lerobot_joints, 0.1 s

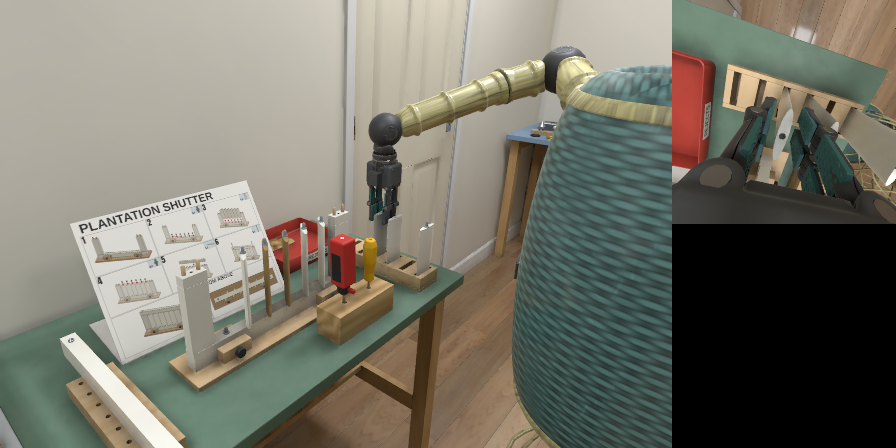R joints 127 66 43 118 96 73 146, 622 -393 160, 0 -2 -100, -98 18 0, 30. Torso joints 628. Base. Camera 113 673 623, 48 -78 -39, -85 -53 0
{"j1.pos": 126.8, "j2.pos": 66.2, "j3.pos": 42.9, "j4.pos": 118.2, "j5.pos": 96.2, "j6.pos": 73.2, "j7.pos": 145.7, "grip.pos": 26, "t1.pos": 628.2, "forward.pos": 0.0, "left.pos": 0.0, "turn_left.pos": 0.0}

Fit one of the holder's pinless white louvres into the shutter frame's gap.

{"j1.pos": 126.8, "j2.pos": 66.2, "j3.pos": 42.9, "j4.pos": 118.2, "j5.pos": 96.3, "j6.pos": 73.2, "j7.pos": 145.7, "grip.pos": 0, "t1.pos": 628.1, "forward.pos": -0.1, "left.pos": 0.0, "turn_left.pos": 0.0}
